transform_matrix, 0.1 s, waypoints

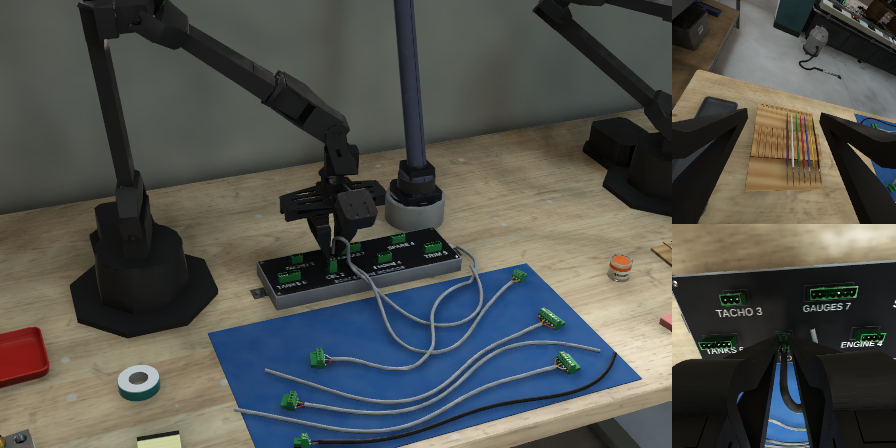R 133 -200 51, 3 -1 -100, 0 100 -1, 9. L 282 487 193, 81 -20 -55, -3 -95 31, 66. Camera 1178 -603 785, -80 31 -52, 36 93 1
right matrix: -1.000 -0.001 0.027 0.133 -0.001 1.000 -0.009 -0.200 -0.027 -0.009 -1.000 0.051; gripper: 0.009
left matrix: 0.585 -0.027 0.810 0.282 0.234 -0.952 -0.200 0.487 0.776 0.306 -0.551 0.193; gripper: 0.066

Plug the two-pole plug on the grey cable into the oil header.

right matrix: -1.000 -0.001 0.029 0.133 -0.001 1.000 -0.007 -0.200 -0.029 -0.007 -1.000 0.049; gripper: 0.015
left matrix: 0.586 -0.026 0.810 0.282 0.232 -0.952 -0.199 0.487 0.776 0.305 -0.552 0.193
